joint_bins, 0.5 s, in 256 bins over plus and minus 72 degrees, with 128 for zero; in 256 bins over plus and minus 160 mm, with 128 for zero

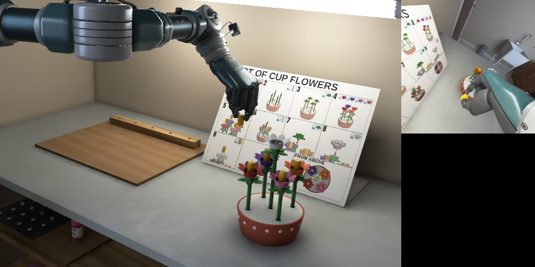R joints 82 98 -86 88 55 -90 106, 334 -696 214, 11 -3 -99, -40 -92 -2, 3, tips 15 33 124, 16 59 126, 7 43 67, -10 41 60, -21 41 53. Torso joints 753. Base. Camera -699 -898 543, 90 26 -34, 29 -96 3

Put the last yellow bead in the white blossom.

133 144 133 117 129 134 102 0 128 128 128 128 128 128 128 128 128 128 128 128 128 128 128 129 128 128 128
